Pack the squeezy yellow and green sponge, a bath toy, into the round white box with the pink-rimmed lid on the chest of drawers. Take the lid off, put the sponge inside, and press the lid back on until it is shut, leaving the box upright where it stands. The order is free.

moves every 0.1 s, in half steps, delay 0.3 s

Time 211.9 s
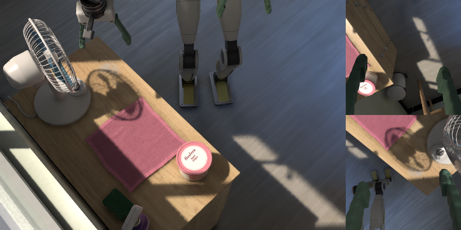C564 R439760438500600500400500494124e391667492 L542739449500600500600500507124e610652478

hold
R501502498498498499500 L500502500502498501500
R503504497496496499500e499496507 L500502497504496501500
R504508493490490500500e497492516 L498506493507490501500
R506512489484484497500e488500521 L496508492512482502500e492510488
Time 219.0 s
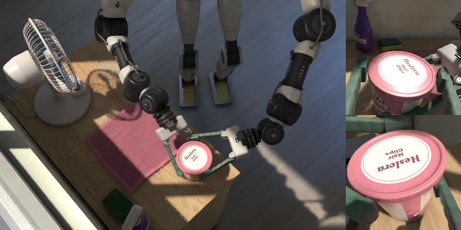C564 R507833364551546427418500443098e432807488 L505816365405519474473500596118e601768455

hold
hold
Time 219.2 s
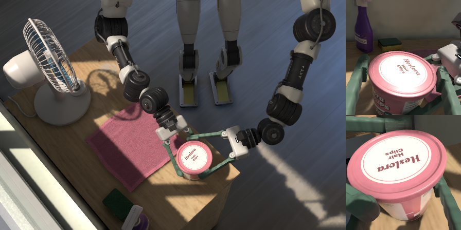C564 R506833364551546427418500443098e432807488 L505816365405519474473500596117e601768455

hold
L500498500504500501500
L500496500507500501500
L500492500510500503500
R501500498500500500500 L500494500512500502500
L500492500510500503500
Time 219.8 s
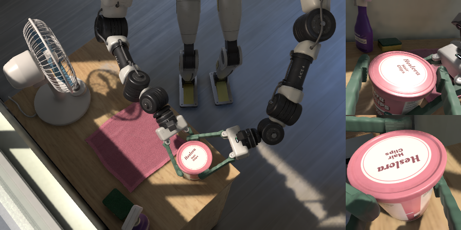C564 R506833364551546427418500443098e432807488 L505816365405519474473500596117e601768455

L500492500510500503500
L500494500510500503500
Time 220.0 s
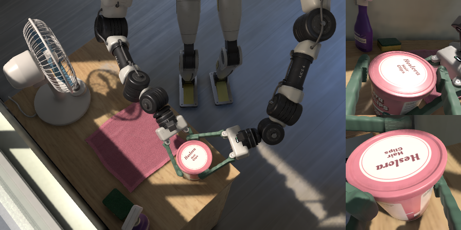C564 R506833364551546427418500443098e432807488 L505815365405519474473496596117e601767455

L499494502507500501500
L499496502504500501500
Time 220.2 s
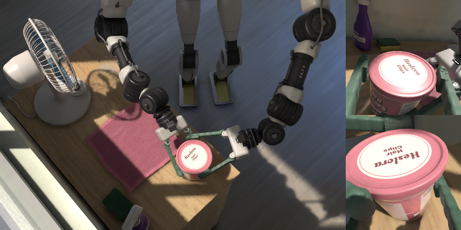C564 R506833363550547427418500443098e432807488 L505814365405519475473492596117e601766454

hold
hold
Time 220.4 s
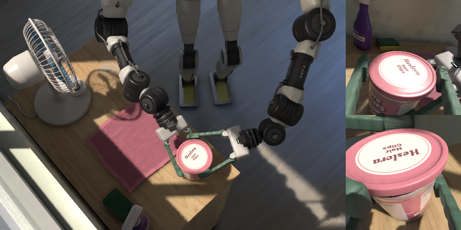C564 R507833363550546427418500443098e432807488 L505813365405519476473488596117e600766454

L498492499
L500484500496500499500
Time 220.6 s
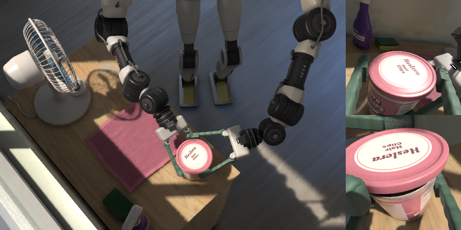C564 R506833364551546427418500443098e432807488 L505813365405519476473486595117e601766454

L500480500488500495500
R502502501500500500526 L507484498481500495500
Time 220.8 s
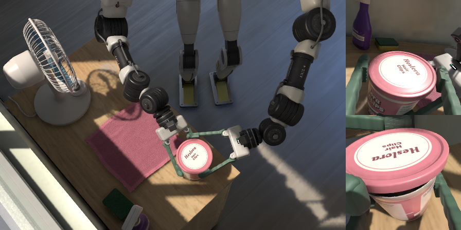C564 R506833363551546427418500443098e432807488 L505813365405519476473486595117e600766454

L531488497483500496500
R499500502 L562494497487500497500
